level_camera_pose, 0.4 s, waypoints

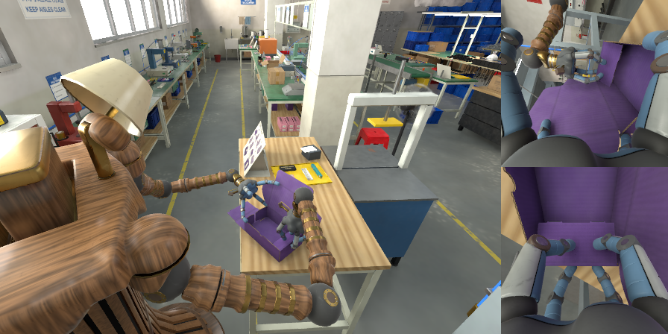R 205 935 802, -6 100 7, 99 6 -8, 54, tips 0 -37 179, 38 -2 179, 0 37 179, -37 0 179. L 63 849 961, 60 8 -79, -66 61 -44, 195, tips 0 125 166, 131 0 166, 2 -129 167, -138 -2 162. Base. Camera 1019, 0 54 84, 100 0 0
R551734450494600507599506492054t500500500i500500500m500500500r500500500 L516712490560508421434561456195t500500500i500500500m500500500r500500500 B500500500

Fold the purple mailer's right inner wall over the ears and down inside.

R552743450495600506600506492054i502503501m500499500 L516714489561507421437565457195t500509495i503500498m498496498r503502502
